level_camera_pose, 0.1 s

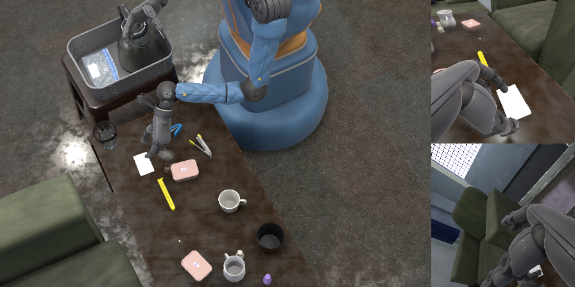R -289 1434 1248, 16 4 -99, -97 21 -15, 96, tips 17 -13 122, 29 106 124, 6 107 125, -18 107 121. L -309 1775 1013, -55 82 -13, -34 -8 94, 30, tips 17 -14 124, 26 -78 125, 6 -44 75, -13 -40 67. Camera 1833, -3 87 50, 100 4 0
R428859562516504401403521485096t500500500i500500500m500500500r500500500 L423944503445582487466492594030t500500500i500500500m500500500r500500500

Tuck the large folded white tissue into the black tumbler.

R428859562516503401403521485096 L423944503445582487466492593030r500501499
